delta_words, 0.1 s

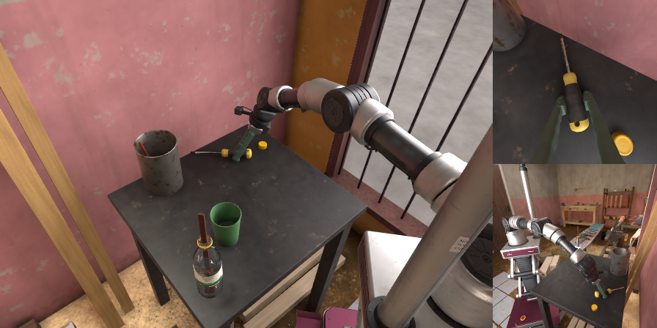R -20 862 946, -42 91 4, 11 1 99, 33. Camera 881, 1 70 72, 100 -1 0

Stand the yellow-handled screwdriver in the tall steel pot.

R right 1 up 1 tipaway 0 close 32
